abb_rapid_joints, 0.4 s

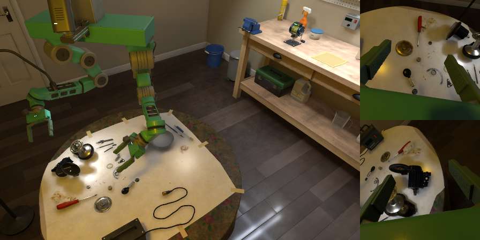R joints 37 -56 27 132 79 -89 156, 341 -255 190, 76 39 -51, 33 -92 -22, 104. L joints 24 -42 82 67 93 -119 147, 457 231 237, 39 -69 -61, -88 -48 -2, 104. Torso joints 277. Base. Camera 1121 631 1133, -74 -12 -67, -17 99 0
T_ROB_R: MoveAbsJ [36.8,-56.5,27.0,131.7,79.4,-89.4,155.9], vmax, fine, tool0;
T_ROB_R: g_MoveTo 104.0;
T_ROB_L: MoveAbsJ [23.9,-41.6,82.4,67.4,93.4,-119.4,147.3], vmax, fine, tool0;
T_ROB_L: g_MoveTo 104.0;
Set_torso [277.2];
Set_base [0.0,0.0,0.0];

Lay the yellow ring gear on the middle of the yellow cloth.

T_ROB_R: MoveAbsJ [36.7,-56.5,27.1,131.7,79.3,-89.4,155.9], vmax, fine, tool0;
T_ROB_L: MoveAbsJ [23.9,-41.7,82.4,67.6,93.4,-119.2,147.2], vmax, fine, tool0;
Set_base [6.2,10.1,-1.5];
